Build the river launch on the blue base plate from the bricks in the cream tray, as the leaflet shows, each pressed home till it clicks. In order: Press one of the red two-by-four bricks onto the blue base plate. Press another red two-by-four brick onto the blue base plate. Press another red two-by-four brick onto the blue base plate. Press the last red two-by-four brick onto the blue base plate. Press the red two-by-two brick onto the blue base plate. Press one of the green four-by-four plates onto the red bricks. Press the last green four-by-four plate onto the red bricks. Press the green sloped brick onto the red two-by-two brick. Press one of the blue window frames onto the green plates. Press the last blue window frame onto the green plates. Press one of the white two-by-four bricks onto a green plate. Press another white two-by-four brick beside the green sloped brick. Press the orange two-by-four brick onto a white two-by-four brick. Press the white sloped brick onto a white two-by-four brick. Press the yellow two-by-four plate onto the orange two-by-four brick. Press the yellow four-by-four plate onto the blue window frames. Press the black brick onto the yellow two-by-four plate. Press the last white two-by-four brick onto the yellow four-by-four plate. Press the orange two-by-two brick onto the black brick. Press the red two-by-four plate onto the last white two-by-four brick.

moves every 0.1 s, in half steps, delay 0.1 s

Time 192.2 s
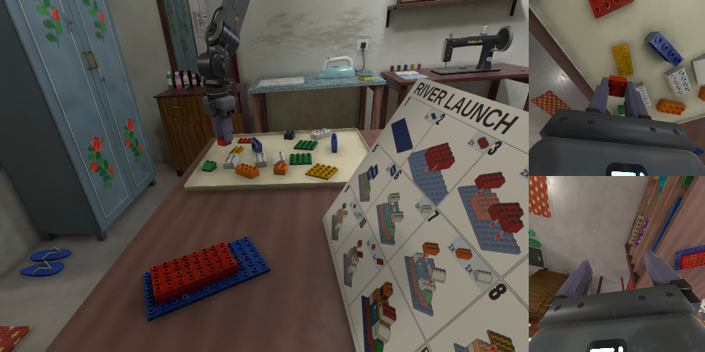C526 R378534347500600500593500536094e320482416 L462570464500600500573500432030e501438493

L517500397500510500500
L517500397500510500500
L519500398500508500500
L519498398500508500500
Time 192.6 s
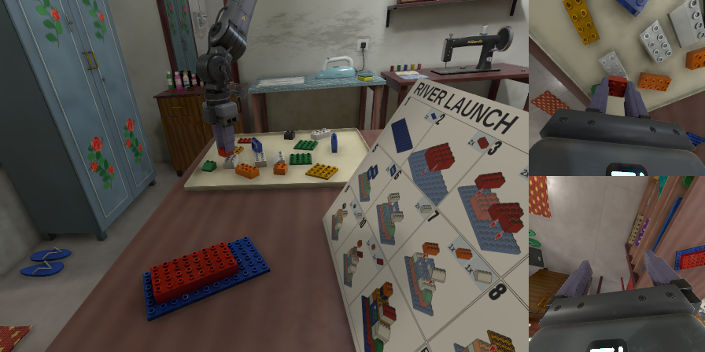C526 R378534347500600500593500536094e320482416 L465570441500600500568500426030e503444486

L519498398500510500500
L519500398500510500500
L519500400502510500500
L519498398502510500500
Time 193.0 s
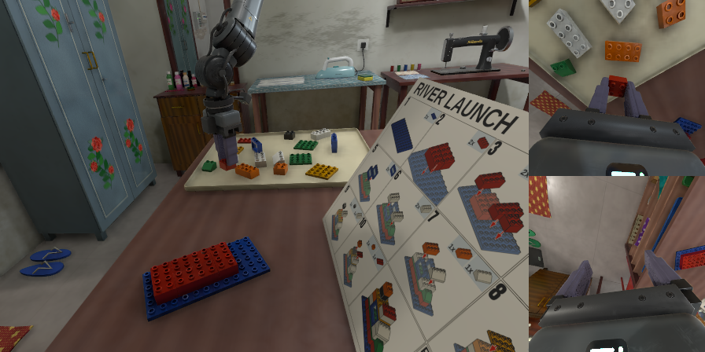C526 R378534347500600500593500536094e320482416 L470569418500600500562500422030e501454478

L519498398500508500500
L517500399500508502500
L519500400500510500500
L519498398500510500500
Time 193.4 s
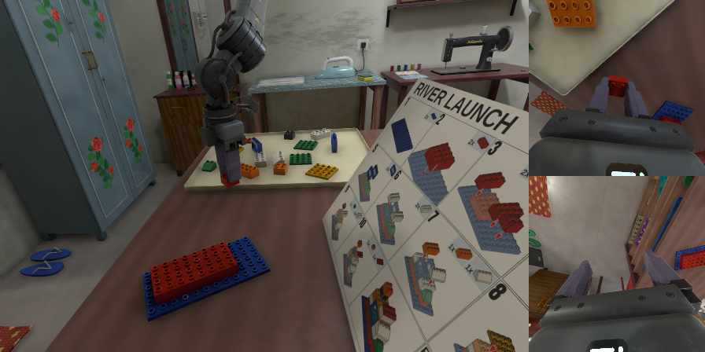C526 R378534347500600500593500536094e320482416 L474569396500600500557500418030e497465465

L519498398500508500500
L519498398500508500500
L519498398500510500500
L519500398500510500500
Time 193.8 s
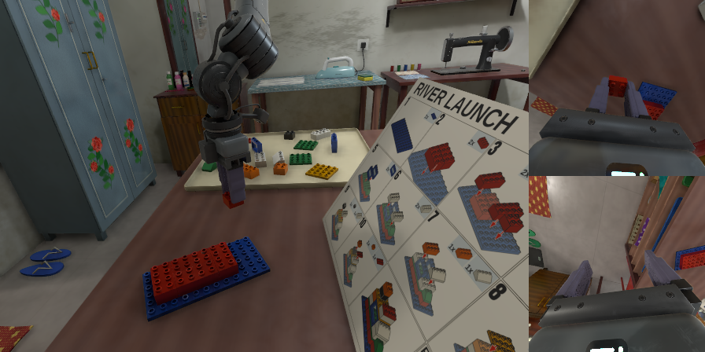C526 R378534347500600500593500536094e320482416 L478569373500600500551500414030e494472446

L519502402500508498500
L515502413500508498500
L513506427498506500500
L510508453498504500500
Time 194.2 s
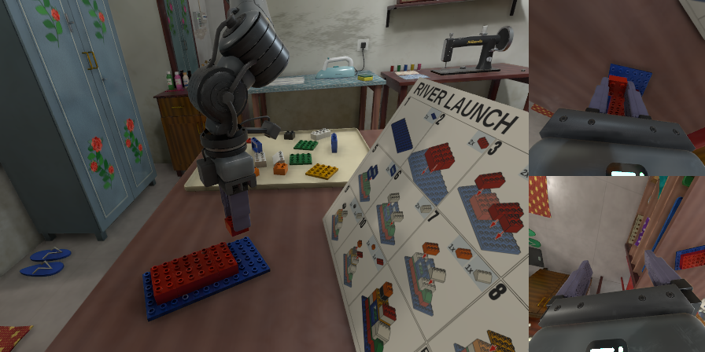C526 R378534347500600500593500536094e320482416 L481569352500600501545500411030e491473426

L505510474
L503510490
L501508496
L500506500
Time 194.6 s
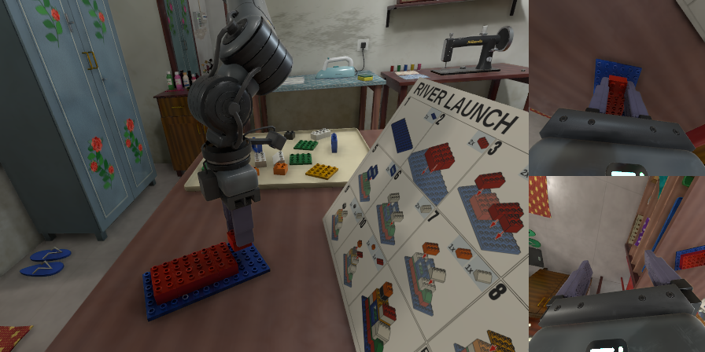C526 R378534347500600500593500536094e320482416 L483571347500600500544500410030e489473419

hold
L500502502
hold
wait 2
L500504500
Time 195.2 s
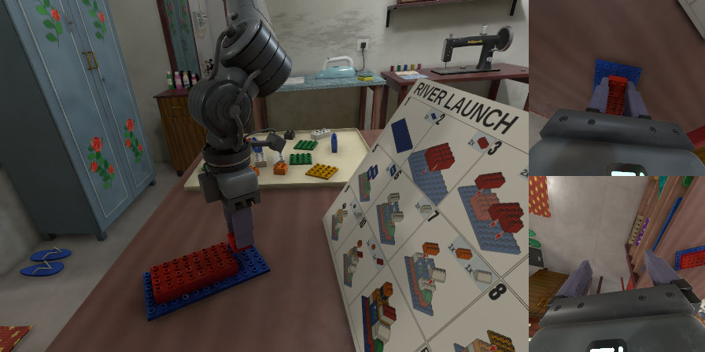C526 R378534347500600500593500536094e320482416 L483572347500600500544500410030e489473418

L500510498500502500500
L498516498
L498520498
L498520500
